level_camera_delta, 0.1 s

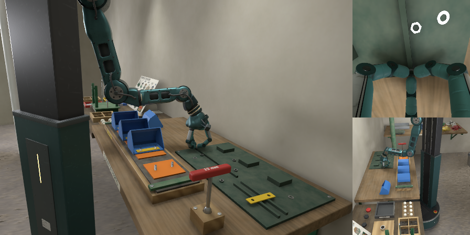R 102 377 921, 0 100 0, -99 0 16, 11, tips 0 -13 136, 12 7 136, -12 7 136. Base. Camera 1242, 1 26 97, 100 -4 0

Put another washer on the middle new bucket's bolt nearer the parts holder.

R500500500500500500505t500498500i502501500m497501500 B500500500
